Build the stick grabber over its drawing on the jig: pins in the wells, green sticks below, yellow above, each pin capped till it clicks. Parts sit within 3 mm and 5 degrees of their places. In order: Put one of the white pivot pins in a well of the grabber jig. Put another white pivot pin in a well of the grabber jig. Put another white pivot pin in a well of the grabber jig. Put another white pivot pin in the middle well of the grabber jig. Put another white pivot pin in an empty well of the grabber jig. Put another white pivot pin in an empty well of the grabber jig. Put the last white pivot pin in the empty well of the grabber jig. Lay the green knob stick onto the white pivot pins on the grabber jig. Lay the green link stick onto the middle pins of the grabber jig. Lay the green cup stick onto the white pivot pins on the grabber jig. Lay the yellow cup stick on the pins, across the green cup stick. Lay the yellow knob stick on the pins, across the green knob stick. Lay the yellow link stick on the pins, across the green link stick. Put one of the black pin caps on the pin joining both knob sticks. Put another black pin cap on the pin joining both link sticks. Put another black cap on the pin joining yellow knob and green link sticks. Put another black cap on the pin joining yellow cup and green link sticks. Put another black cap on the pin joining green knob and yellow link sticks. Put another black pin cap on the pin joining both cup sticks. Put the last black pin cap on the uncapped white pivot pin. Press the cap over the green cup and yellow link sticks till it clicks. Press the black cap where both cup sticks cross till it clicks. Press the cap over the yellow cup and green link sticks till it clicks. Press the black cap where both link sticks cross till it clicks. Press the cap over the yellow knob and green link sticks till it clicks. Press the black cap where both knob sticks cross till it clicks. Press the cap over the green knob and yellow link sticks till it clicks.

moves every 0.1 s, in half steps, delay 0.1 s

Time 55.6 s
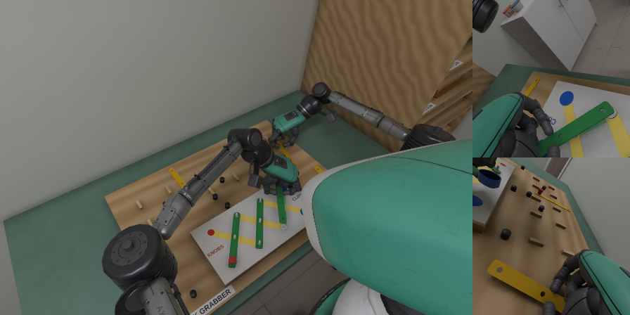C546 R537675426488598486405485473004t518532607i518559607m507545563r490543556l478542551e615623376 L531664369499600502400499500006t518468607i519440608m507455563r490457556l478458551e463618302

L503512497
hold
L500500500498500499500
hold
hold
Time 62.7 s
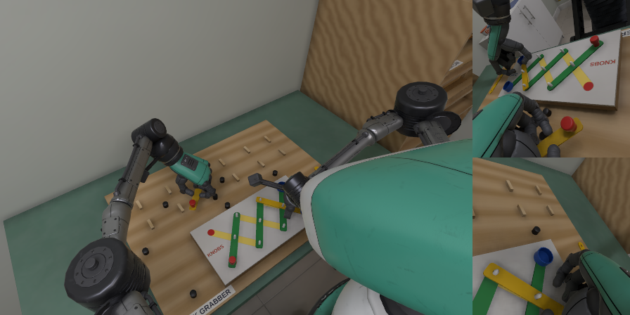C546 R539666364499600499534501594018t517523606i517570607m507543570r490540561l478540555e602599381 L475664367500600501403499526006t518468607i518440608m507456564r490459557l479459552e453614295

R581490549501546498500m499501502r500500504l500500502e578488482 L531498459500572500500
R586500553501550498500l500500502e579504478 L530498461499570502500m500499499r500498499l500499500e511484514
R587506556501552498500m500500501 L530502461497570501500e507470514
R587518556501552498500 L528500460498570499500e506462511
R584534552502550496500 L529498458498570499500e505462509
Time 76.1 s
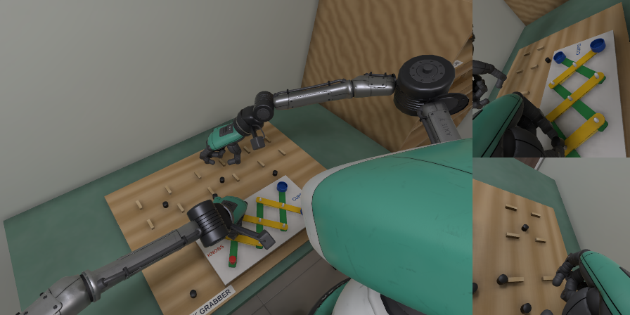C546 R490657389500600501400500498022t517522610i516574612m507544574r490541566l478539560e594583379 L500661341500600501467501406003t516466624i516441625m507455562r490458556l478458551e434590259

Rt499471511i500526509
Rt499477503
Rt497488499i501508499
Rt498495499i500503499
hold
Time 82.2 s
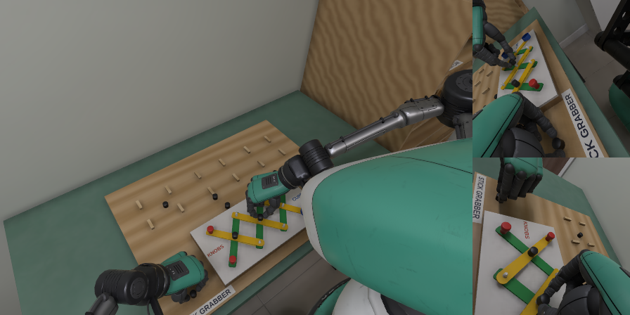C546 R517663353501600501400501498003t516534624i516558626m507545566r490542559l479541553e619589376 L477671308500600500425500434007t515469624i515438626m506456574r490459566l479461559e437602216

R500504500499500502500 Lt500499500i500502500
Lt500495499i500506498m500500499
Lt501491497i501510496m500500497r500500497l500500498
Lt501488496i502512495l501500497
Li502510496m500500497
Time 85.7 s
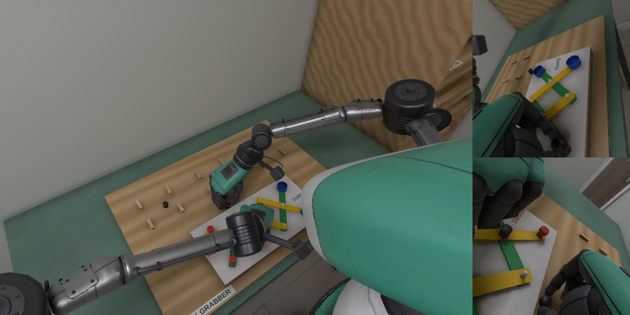C546 R495672366500600500414500448005t515532624i515560626m506543574r490540566l478539559e595598382 L515664337500600501467501405004t515467624i516443626m506454562r490457556l478458551e438591271

Rt500501499i500498499 L500500500
R500500500t501505498i501494498m500500499r500500499
Rt501510497i502490496m500500497r500500497l501500497
Rt501512497i502489497
Rm500500497r500500497
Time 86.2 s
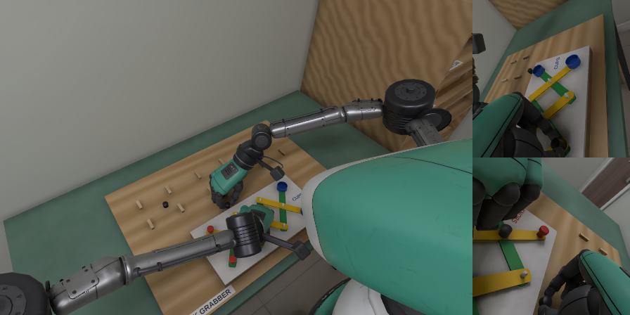C546 R495672366500600500414500448003t515533624i516558625m506543573r491540564l478539559e595598382 L515664337500600501467501405004t515467624i516443626m506454562r490457556l478458551e438591271

Ri501490497m500500497r499500497l501500498
R500498500t501510497m500500497l500500498 Lt502491497i501508497
R500488500m500500497r500500497l500500498 Lt501497499i501503499
R502476501 L500502500t500501500i500499500
R513460501500506500500m500500497r500501497l500501498 Lt500501500i500499500
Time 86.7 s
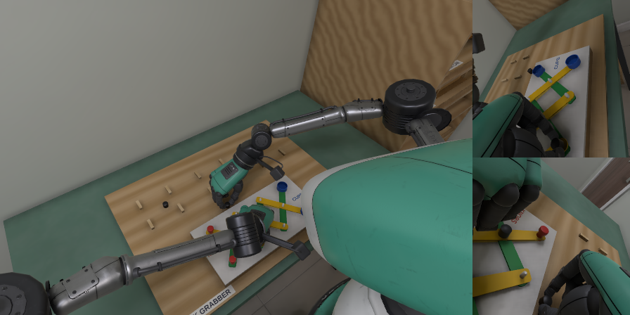C546 R495670366500600500414500448002t515534624i516558626m506544568r490540560l479540554e595597382 L515664337500600501467501405005t515468624i516442626m506454562r490457556l478458551e438592271

R528448501500518500500 L501500498t500502500i500498500
R558444502503538499500e578452486 L501496498t500502500i499498500
R587452501501556498500m500500497r500501499l500501498e607450475 L500494500t500505500i499493500m500500502r500501501l500501501
R593476502500560500500e608470469 L500486500t500507500i499490500m500503504r500503503l500501504
R579502500500552500500e591504472 L494476504t500505500m500501504r500502506l500501503
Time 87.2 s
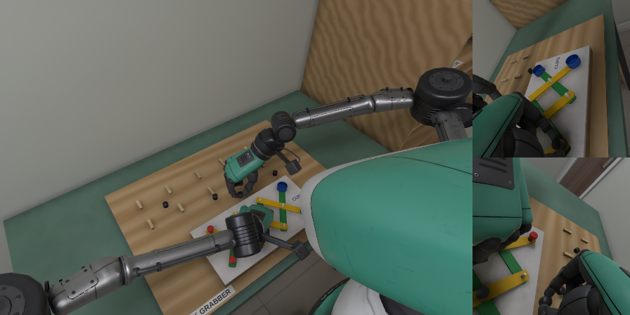C546 R507659367501600501404501472002t515534624i516558626m506544565r490541557l478541552e611589379 L515664337500600501467501406010t515471625i515439626m506454563r490458556l478459551e437591271

R548514499498532499500m500501499r499501499 L473470512i500496500m500501507l501501506
R522520499498514499500 L450470524m500500505r500500503
L430476535m500500503r500500502l501501504
R500504500 L420490539m500500502r500500502l500500502
L415500539m500500502r500500502e493496471
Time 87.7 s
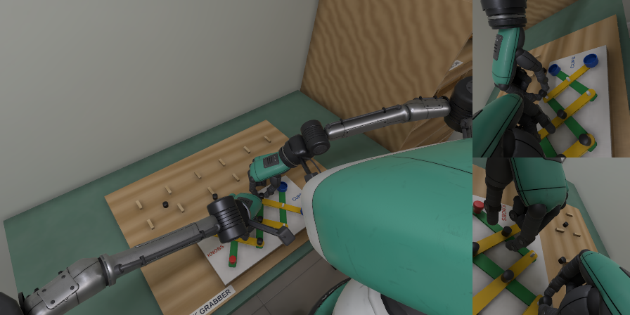C546 R518661367500600501400500497002t515534624i516558626m507545563r489542556l478541551e624591374 L506657342500600501467501405018t515476624i515431626m506457570r490460562l479461558e436588264

L414500541m500500502r500500502l500500501
L414498541m500500502r500500502
L415500539m500500502
L414500541
L414500541
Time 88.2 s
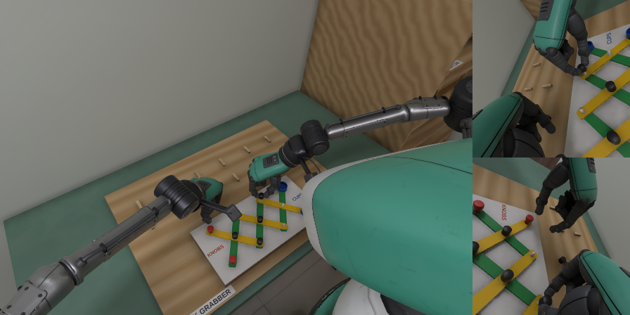C546 R518661367500600501400500497002t515534624i516558626m507545563r489542556l478541551e624591375 L481657354501600501467501405018t515476624i515431626m506457573r490460566l479461560e434590258

L414504541e499512506
L415510539e501514513
L417524540e501524518
L420540537e502534525
L437538529
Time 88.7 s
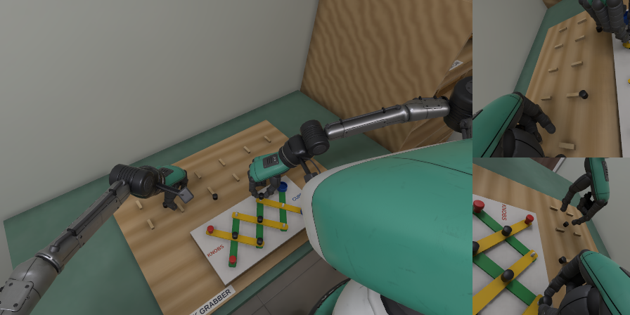C546 R518661367500600501400500497002t515534624i516558626m507545563r489542556l478541551e624591375 L458661364500600500468501405018t515476624i515431626m506457574r490460566l479461560e434595262

L459530519
L481514509
hold
hold
hold
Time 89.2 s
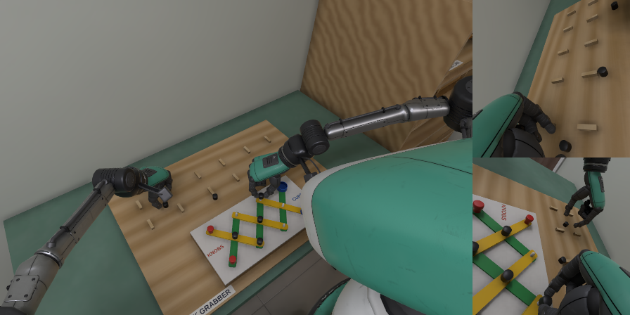C546 R518661367500600501400500497002t515534624i516558626m507545563r489542556l478541551e624591375 L450666368500600501467501405018t515476624i515431626m506457574r490460566l479461560e434599264

R498502499500502500500 L502512501t501497500i500504500
R498504499 L503526499t500494500i500506500
R499508497 L503528499i500506500
R501512498 L501518498499502502500t500495500i500507500
R501512498 L500508500t500496500i500507500
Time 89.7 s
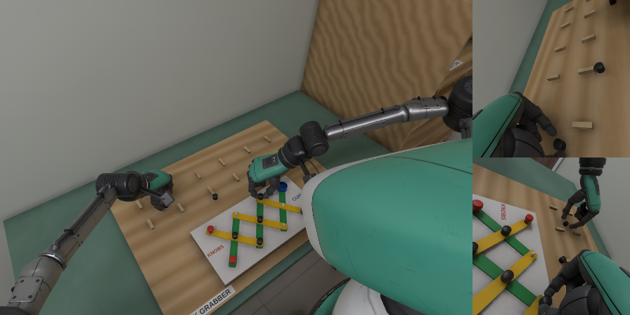C546 R518662367500600501400500498002t515534624i516558626m507545563r489542556l478541551e623591375 L451670368500600501468501405010t515471625i515436626m506457574r490460566l479461560e434600265

R500510500 L500502500500500500500t500496500i501507500
Lt500495500i501507500
Lt500497499i501505498
Lt500493497i501508496m500500498r500500499l500500498
Lt501488496i502512495m500500497r500500497
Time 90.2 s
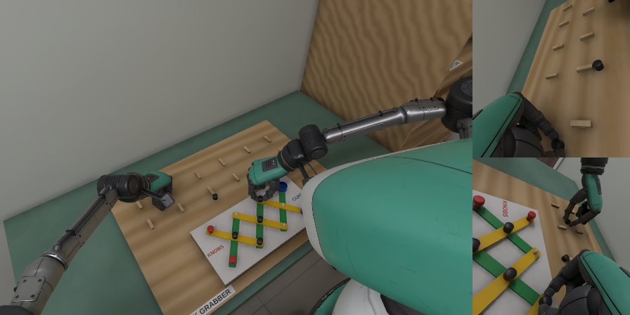C546 R518664367500600501400500498002t515534624i516558626m507545563r489542556l478541551e623592375 L451671368500600501467500406005t515469625i516442626m506457574r490460566l479461560e435601265

Li502511496m500500497l501500497
Lm500500497r500500497
Rt500507498i501492497 L503498499t502490497i501508497m500500497r500500497l501499497
R500500500t500502499i500497499 L515488496t502494498i500505498m500500497r500500497
R500502500t500499500i500501500 L532476492t502495499i500504499m500500497r500500497l500500498
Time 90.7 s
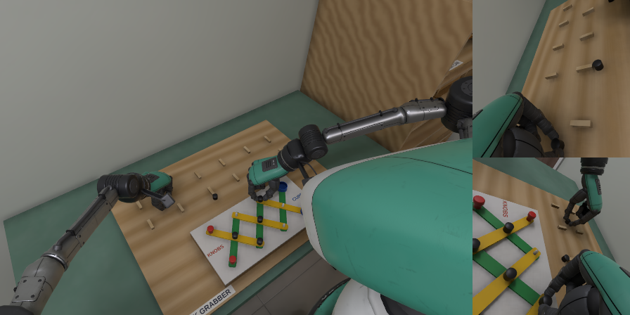C546 R518664367500600501400500498003t515534624i516558626m507545563r489542556l478541551e623592375 L451671368500600500467500406003t514468624i516443625m507456570r490460562l479460556e435601265

Rt500499500i500502500 L558460486m500500497r500499498l500499498e501464494
Rt500499500i500502500 L580448483e502454495
R501496498t500498500i499502500 L589448480i501506498m500500499r499498500e504456500
R503494499t500495500i499507500m500500502r500499501l500499501 L593462477t501493498i501507498r499499500
R501486503t500492500i499509500r501497503l501498503 L593480477t501492498i501508498m500499499r499499499
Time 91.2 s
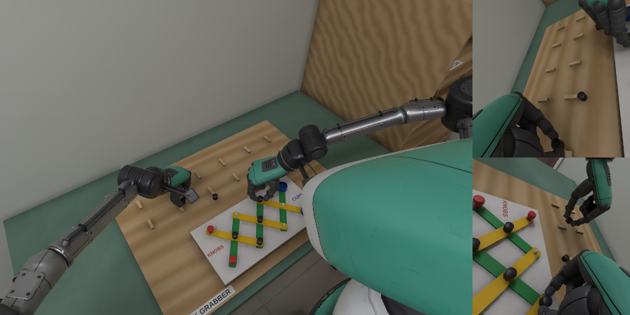C546 R518664367500600501400500498007t515531624i515561626m507545563r489542556l478541551e623592375 L469660363499600501467501406004t515468624i516443626m507456566r490459559l479459553e435591264

R502476510t500495500m500499507r500499506l501498505 L592492479t501490497i501509497m500499498r500499498l500500499
R513470530t500497500m500499504r500499505 L592498479t502490497i502510496l500500498
R525470552m500499507r500500503 L590500478t502488497i502511496m500500498r500499498e514482528
R536482573m500500505r500500502l500500502 L581504481l500499499e515488531
R539500585m500500505r500500502 L566506485t501490497i501509497e512496527
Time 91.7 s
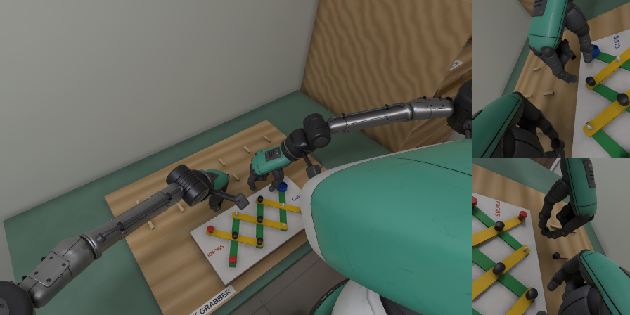C546 R521658375500600501400500498017t515525624i515570626m507543570r490540562l479539556e629592372 L494659358500600501467501406004t516468624i516443625m507455564r490458557l478459551e438586270

R542524588r500500502l500500502 L542510490e510500522
R539538585r500500502 L517508496e506498511
R530538566r500500502l501500502 L504504500e501500503
R521530542 Le498504499
R510514522
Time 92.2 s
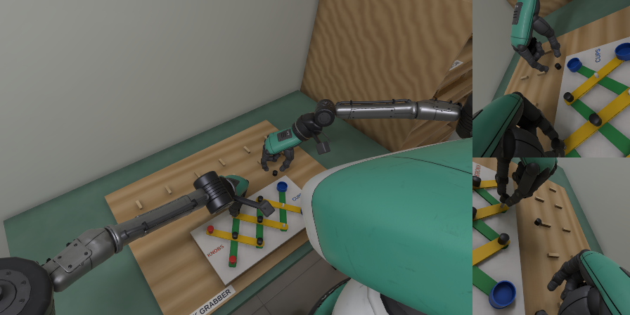C546 R530665395500600500400500498017t515524624i515570626m507543574r490540565l479539559e632596371 L501661357500600500467500406004t515467624i516443625m507455563r490457556l478458551e439586273

R504506506
hold
hold
R498512499t500502500i500496500 L498502499
R498526499t500504500i500494500 L498504499
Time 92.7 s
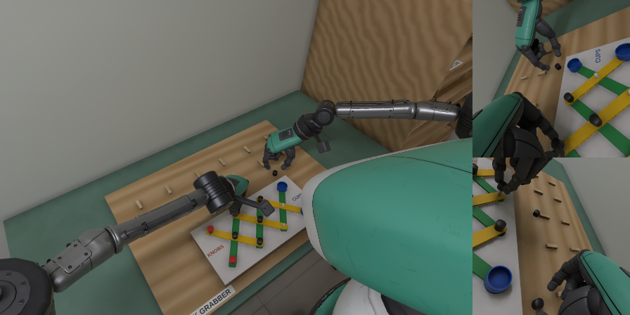C546 R531666397500600501400500498017t515524624i515570626m507543574r490540566l479539559e631597371 L501661357500600501467500406004t515467624i516443625m507455563r490457556l478458551e439587273

R498528499t500504500i500494500 L500510500
R500520500t500504500i501493500 L500512500
Rt500504500i501493500 L500512500
R501502498i501493500 L500510500
Rt500503500i501493499
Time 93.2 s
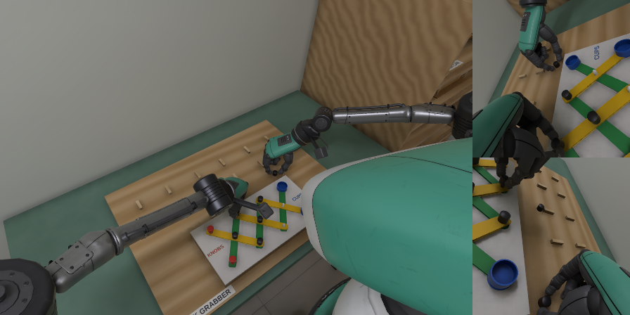C546 R531671397500600501400500498006t515530624i516560626m507543574r490540566l479539559e630598372 L501663357500600500467500406004t515467624i516443625m507455563r490457556l478458551e439588274

Rt500504500i501493499
R500500500501500498500t500503499i500496498
Rt501508497i501493497m500500498r500500498l500500498
Rt501512496i502489496m500500497r500500497
Rm500500497l501500497
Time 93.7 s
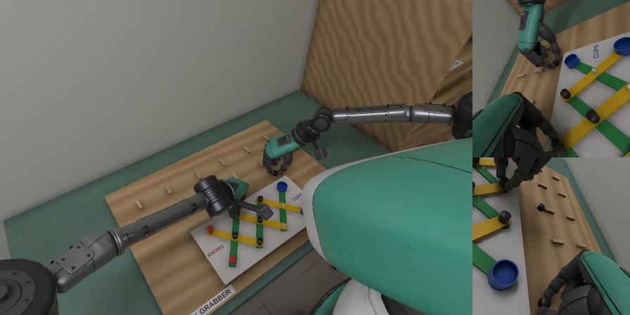C546 R531672397501600501400501498004t515531624i516556625m507543574r490540565l479539559e630597372 L501664357500600500467500406004t515467624i516443625m507455563r490457556l478458551e439588274

R500496500m500500497r500500497 Lt501493498i501507498
R500488500m500500497r500500497l501501497 Lt500497499i500502499
R501476498m500500497 L500502500t500501500i500499500
R501460487m500500497r500500497l500500498 Lt500501500i500499500
R501448472500496500500m500500497l500500498 L501500498t500502500i500498500
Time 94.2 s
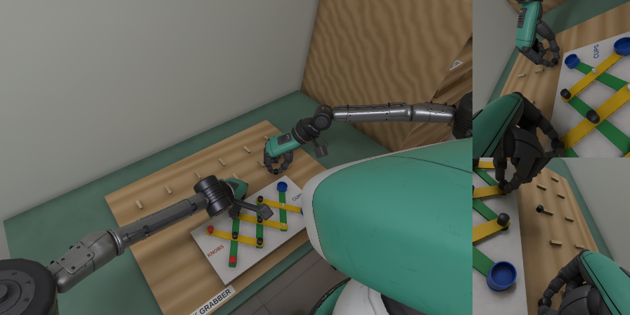C546 R531669397501600501400501498003t515532624i516556625m507544569r490540561l479540555e631597372 L501664357500600500467500406005t515468624i516442626m507455563r490457556l478458551e439588274

R503450444500490500500m500500497r500501497l500500498 L501496498t500502500
R504462417500488500500 L501494498t500506500i499493500m500500502r500501501l500501501
R506480398500486500500m500501497l500501498 L500488500t500507500i499491500m500501505r500502504l500500503
R505492393498484499500 L499482502t500504500m500501504r500501503l500501504
R504502406498484499500t502510497r500501499 L495480507500506500500m499501507r500501507l501502506
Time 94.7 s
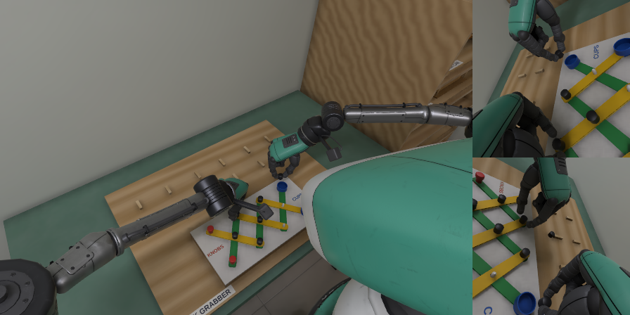C546 R532659377501600502401501488003t515532624i516556625m507544564r490541557l479540552e638598367 L501663357500600500467500406016t515475624i515433626m507456566r490459559l478458553e439588273

R503508423497488501500e506498496 L486482516500514500500
R501510452497494501500e503498497 L470490535500528500500m500500505l500500502
R501508478r499501499l500501500 L454500554500542500500r500500502l500500502
R501506494500498500500 L447514566500552500500r500500502
R500502500 L448526564500554500500m500500501
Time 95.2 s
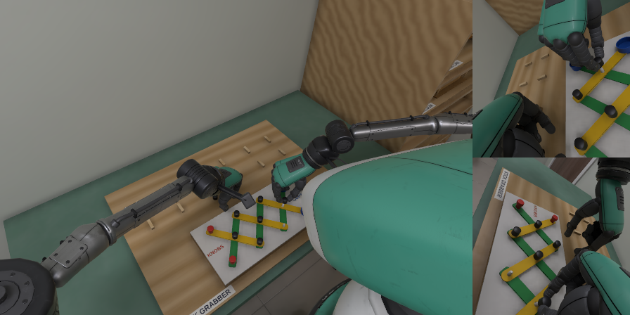C546 R533661363501600501402501481003t516532624i516556625m507545563r490542556l478541551e639598366 L495660364500600500450500414017t515475624i515431626m506457573r490460565l478460558e439589274

L459530548501544498500l501501501
L473526532503530499500
L486514516502514501500
L496504505
hold
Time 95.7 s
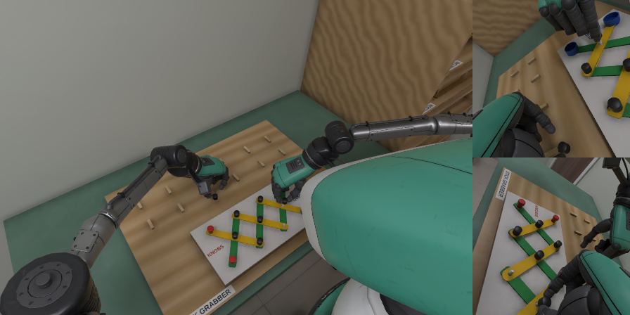C546 R533661363501600501402501481003t516532624i516556625m507545563r490542556l478542551e639598366 L486666375500600500425500434017t515475624i515431626m507457574r490460566l479461560e443603282

hold
R498502499498500499500 L498514499501500503500t500496500i500506500
R497504501 L497526501e503504503
R497508501 L499528502t500496500i500506500
R500512500 L499518502t500496500i501507499
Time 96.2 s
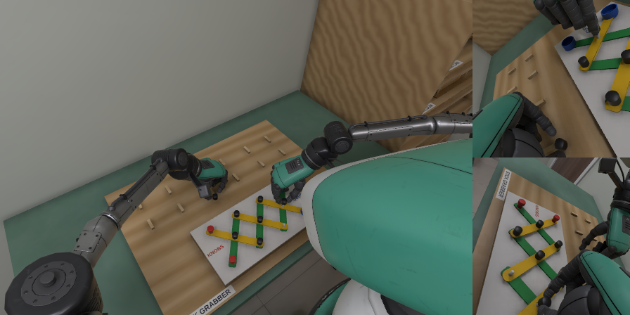C546 R533662363501600500402501480003t516532624i516556625m507545563r490542556l478542551e638598367 L485670375499600500425499434010t515472624i515436626m507457574r490460566l479461560e443604283

R501512498 L500510500i501507500
R500510500 Lt500497500i501506500
R500506500 Lt500496500i501505500
Lt500499500i500502499
Lt501495499i501506498r500500499l500500499
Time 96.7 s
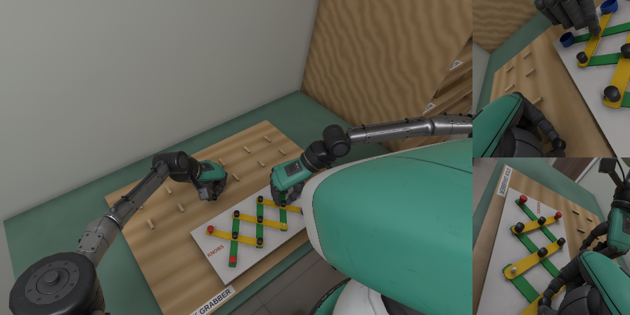C546 R533664363501600500402501481003t516532624i516556626m507545563r490542556l478542551e638598367 L485672375499600501425500434004t515469625i516442626m507457574r490460566l479461560e443605283

L501500498t501491497i501510496m500500497r500500497l500500497
Lt501489496i502511496l501500497
Lm500500497r500500497
Rt500508498i501492497 Lt501489497i502511497m500500497r500500497l501499497
R500500500t500503499i500497499 Lm500500497
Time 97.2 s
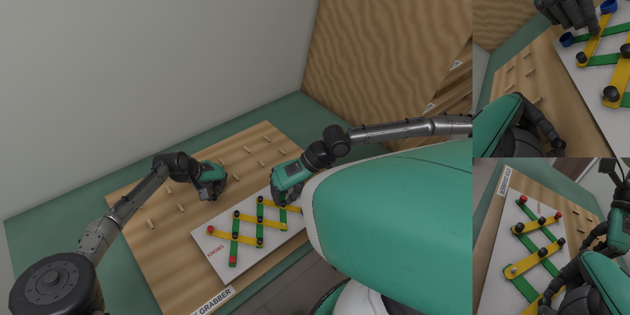C546 R533664363501600500402501481003t516532624i516556626m507545563r490542556l478542551e638598367 L485672375499600501425499434003t515468624i517444625m507457570r490460562l479461556e443605283

R500502500t500499500i500501500 Lm500500497r500500497l500500498
Rt500499500i500501500 Lm500500497r500500497l500500498
Rt500498500i500502500 L503498499
R500496500t500498500i500502500 L512488492500496500500i502511495m500500497r500499497l500499498
R500494500t500494500i499507500m500500502r500499501l500499501 L526476485500492500500
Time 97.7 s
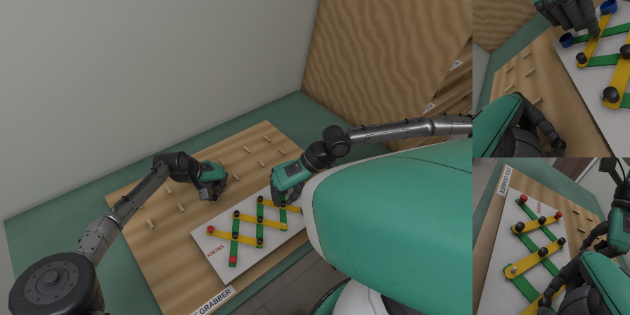C546 R533664363501600500402501481007t515529624i516559626m507545563r490542556l478542551e638598367 L486671375499600500425500434003t515468624i517444626m507457566r490460558l479460553e443604283

R503488499t500489501i499514500m500499505r501497503l500500503 L546458474502484501500
R508480501t500484501i499518500m500499504r500498506l500499503 L564446463500478500500i501511496m500499498r499499499l500499499e494434484
R521468511500504500500t500482501i500519500m499499507l501498506 L574444456500476500500e499424487
R537460525500508500500t500488500i500513500m499500506r500500503 L577452455500476500500e508426492
R552454536500510500500t500495500m500500506r500500502l500500503 L578470456500476500500m500499499r500499499l500499499e515432500
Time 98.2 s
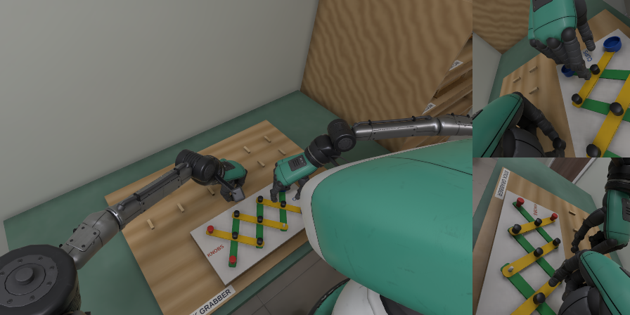C546 R535659365501600500402501482035t515511625i515580626m506543570r490540562l478540556e641599365 L500660367499600501437500423003t515468624i516444625m507456563r490458557l478459552e442592280

R562452543500510500500t500500499r500500502l500500502 L578484456499476497500
R566454544500510500500r500500502 L577496455499474497500
R566454544501512498500r500500502 L577500455498474499500
R564456543499512497500r500500502l501500501 L576508457500474500500
R560456542499510497500 L572514460501476498500
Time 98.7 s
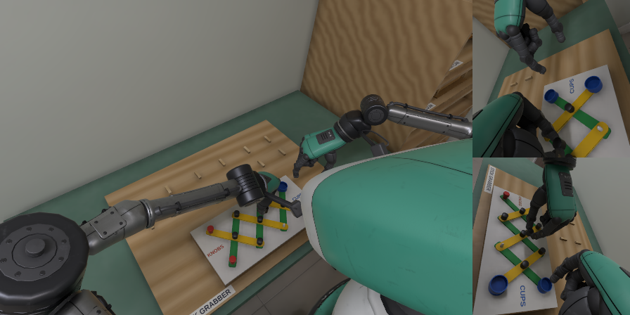C546 R553646377501600500400501493039t515509624i515584626m507543574r490540565l478539559e654607350 L523658354499600501457500410004t515468624i516444625m507455562r490458556l478458551e449579285

R546466533500508500500 L555516469501480498500
R530476522500506500500 L537516479498486499500
R515488511 L517510490
L506504496t501492498i501507498r500499500
Lt501495499i501504499m500501501r500500501l501501501
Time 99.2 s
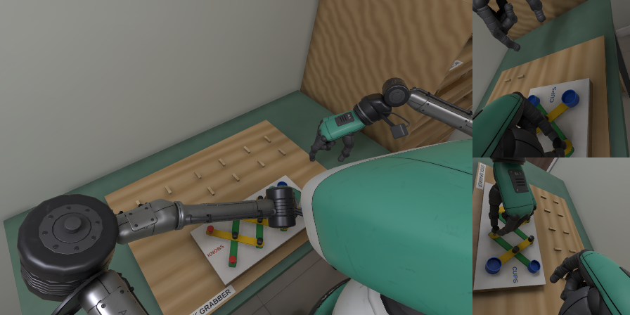C546 R561640383500600500400500498039t515509624i515584626m507543574r490540566l479539560e657609346 L532661349499600500467500406004t515468624i516444625m507455562r490458556l478458551e452581290

Lm500501503r500500502l501501502
Lt501496499
L498502504501500498500i500506498m500500503r500500502l500501502
L496504505
L497508503
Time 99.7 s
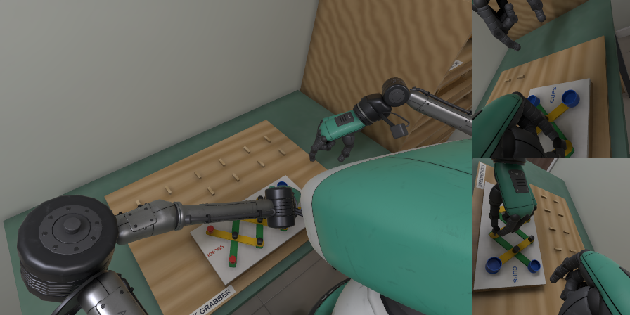C546 R561640383501600500400501498039t515509624i515584626m507543574r490540566l479539560e657609346 L531661349500600501467501406004t516468624i516443626m507456566r490458558l478459553e452582290

L499510502
L500512500e503502503
Re497506501 L500510500500498500500
L501506498
hold
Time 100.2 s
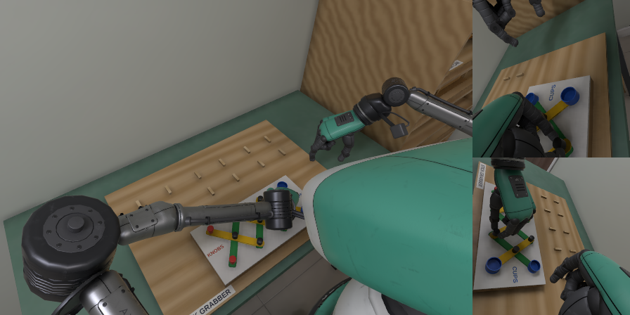C546 R561640383501600500400501498039t515509624i515584626m507543574r490540566l479539560e656610346 L531664350500600501468501405004t516468624i516443626m507456566r490458559l478460554e452583291

R500498500 L500498500
hold
hold
hold
L500500500t500497499i501503499
L500502500t500499500i500501500
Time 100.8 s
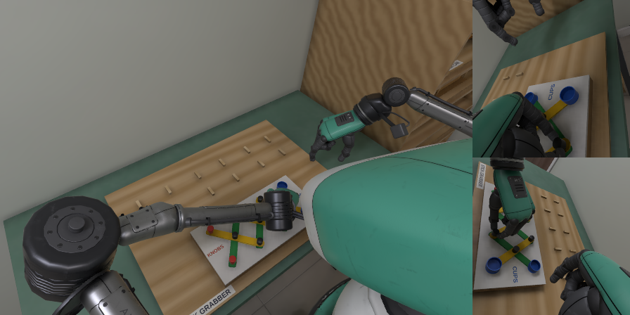C546 R561640383501600500400501498039t515509624i515584626m507543574r490540566l479539560e656610346 L531664350500600501468501405004t516469624i516443626m507456566r490458559l478460554e452583291

Lt500501500i500499500
Lt500502500i499498500
L500496500t500502500i500498500
L500494500t500503500i499497500
L498486499t500508500i499489500m500500502r500500502l500500502
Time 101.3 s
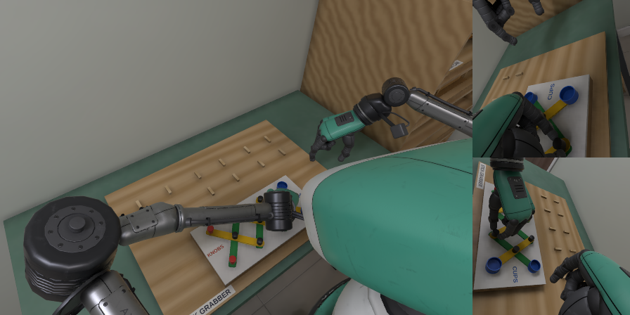C546 R561640383501600500400501498039t515509624i515584626m507543574r490540566l479539560e656610346 L531664350500600501468501405007t516471624i516442626m507456567r490458559l478460554e452583291

L492476494t500506500m500502504r500500503l500500503
L470460485t500502500m500501504r500500503l500500503
L444448473m499500505e464464432
L422450464m499500502r500500502l500500502e450462404
L407462457m500500502e450480391
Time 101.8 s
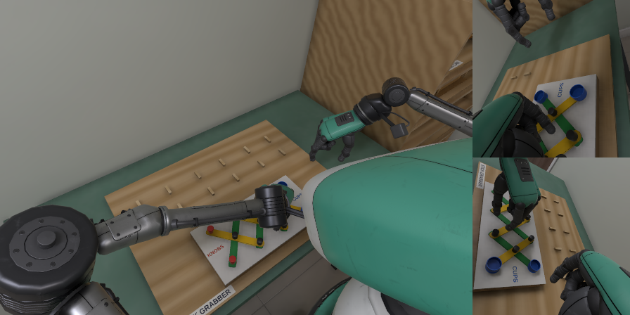C546 R561640383501600500400501498039t515509624i515584626m507543574r490540566l479539560e656610346 L525656347500600501468501405017t515476624i515431626m507457571r490458562l478460557e448578283

L402478455m500500502r500500502e452500385
L402492455r500501501l501500501e459510384
L402498455r500501501
L402502455r500501501l501501501
L404502456
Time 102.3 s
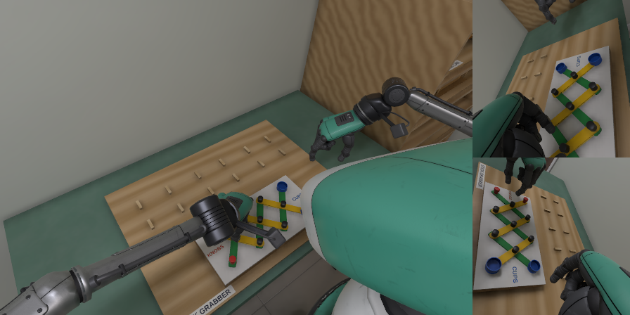C546 R561640383501600500400501498039t515509624i515584626m507543574r490540566l479539560e656610346 L500651335501600501468502405017t516475624i515430626m506457574r490459564l478460559e436578252

L409500458r500501501
L429500467r500501501
L452500479
L476500490
hold
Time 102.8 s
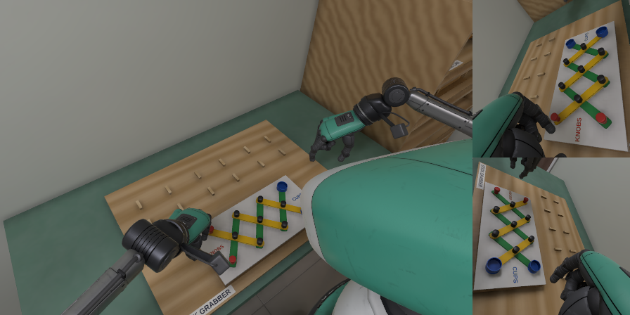C546 R561640383501600500400501498039t515509624i515584626m507543574r490540566l479539560e656610346 L480651326501600501468502405017t516475624i515430626m506457574r490460566l479461559e434589228

hold
hold
Lt504498500i500497500m500500501
Lt527487498i500479499m499499514r500501505l500500501
Lt546467486i503452491m498470546r498491535l500501513
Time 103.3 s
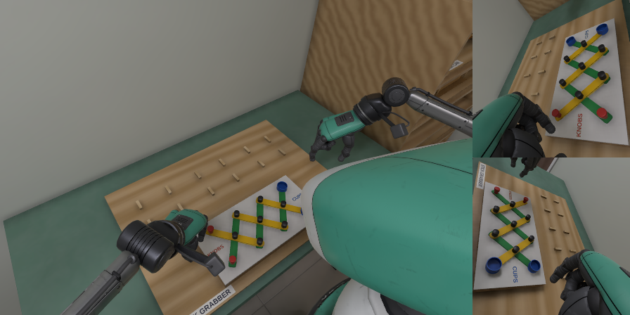C546 R561640383501600500400501498039t515509624i515584626m507543574r490540566l479539560e656610346 L479651325500600501468501405017t518474624i515428626m506457575r490460566l479461559e434589227

Lt547448469i506441480m497418544r494448554l492479540
Lt522440457i510450474m499399515r492404531l482437538
L500500500t495450461i509474481m500423486r494405496l479423515
Lt487471478i506489489l488441490
Lt496492492i502503502m501493494r500482485l497477487
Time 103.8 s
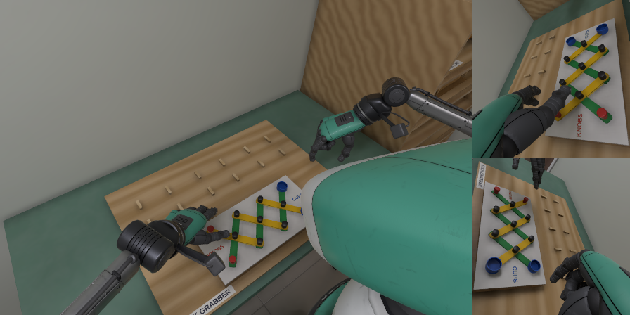C546 R561640383501600500400501498039t515509624i515584626m507543574r490540566l479539560e656610346 L479651325500600501468501405033t568409583i524361602m504360614r482374613l462407604e434589227

Lt499505507i499539519m500520511r501506504l501496496
Lt496517517i496585506m500576514r503554522l503522511
Lt484526523i495590465m501603477r506597498l512564505
Lt472527519i496557446m501580443r507591456l517576473
Lt477518510r505551441l513553453
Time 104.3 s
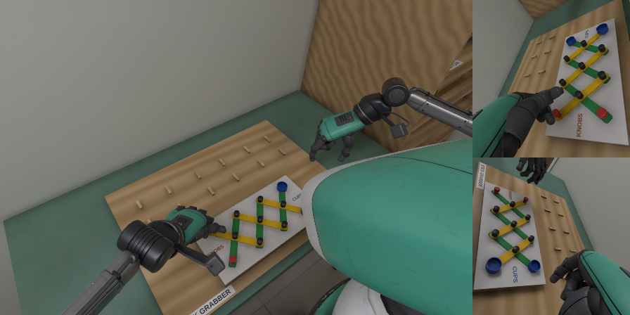C546 R561640383501600500400501498039t515509624i515584626m507543574r490540566l479539560e656610346 L479651325500600501468501405000t558415592i522442606m504427620r485412621l465410603e434589227

Lt488512504l508517462
Lt490512503i499500494m500499493
Lt490514502i498500496m500499497r500499494l501499495
L507500503500502500500i498499497l500499496
L521500507500504500500t499513498r500500498l500500498
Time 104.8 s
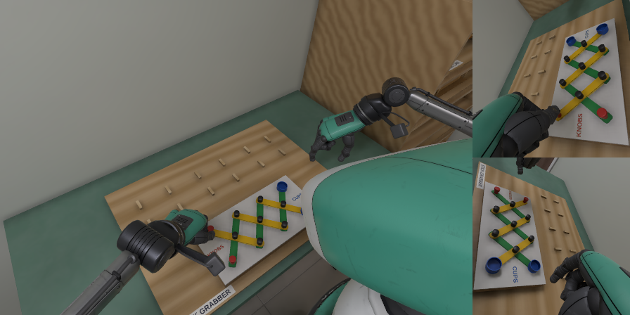C546 R561640383501600500400501498039t515509624i515584626m507543574r490540566l479539560e656610346 L479651325500600501468501405000t538422604i520458566m505460565r490463561l478463557e434589227

L540498513500508500500t500503500i499500499r500500499l500500499
L563498521500514500500t499502500i500501499
L578500526500516500500
L586500529500516500500t498501500i499500500
L586500529502516501500i500501500
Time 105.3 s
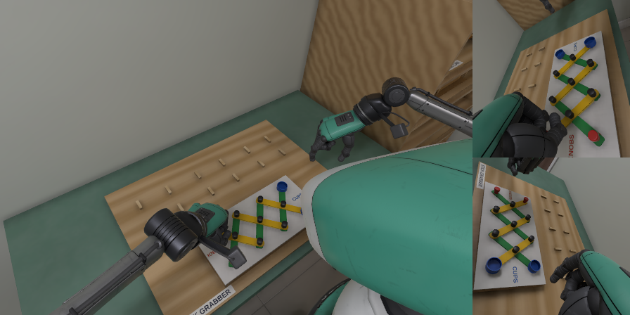C546 R561640383501600500400501498039t515509624i515584626m507543574r490540566l479539560e656609346 L491651330500600501459501409000t536435602i519457563m505460564r490463558l478463555e434584240

L586504529500516500500
L584514528501518498500i501500500
L586532527501518498500e528496600
L584548528502516501500
L582556527502516501500t499500500i501501500
